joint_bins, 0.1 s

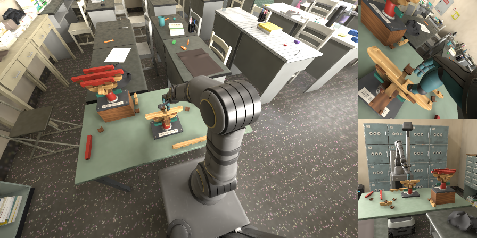R joints 1 9 6 124 17 11 -16, 487 62 206, -1 7 -100, 100 10 -1, 33, tips 13 18 104, 18 62 105, 4 63 105. Torso joints 584. Base. Head -17 55. Camera 8 138 766, 55 -17 -82, -30 -96 0

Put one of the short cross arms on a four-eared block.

135 132 136 120 135 133 109 108 128 128 128 128 128 128 128 128 128 128 128 128 128 128 128
